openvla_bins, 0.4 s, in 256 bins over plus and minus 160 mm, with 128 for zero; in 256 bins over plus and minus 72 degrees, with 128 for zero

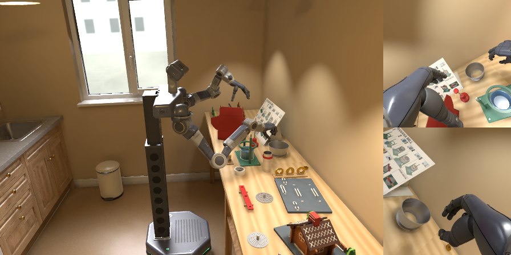R 526 54 1815, 47 73 50, 71 -65 28, 28, tips 14 25 124, 24 68 125, 6 68 125, -10 40 66, -22 39 60. L 342 -203 1930, 11 94 31, -98 15 -10, 96, tips 15 12 123, 21 -106 124, 4 -106 125, -13 -107 122, -28 -104 102. Base. Camera 942, -4 -93 -37

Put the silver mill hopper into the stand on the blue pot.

154 152 181 125 107 132 74 128 128 128 128 128 128 128 128 128 128 128 128 128 128 128 128 128 128 128 128 128 255 128 128 128 128 128 128 128 128 128 128 128 128 128 128 128 128 128 128
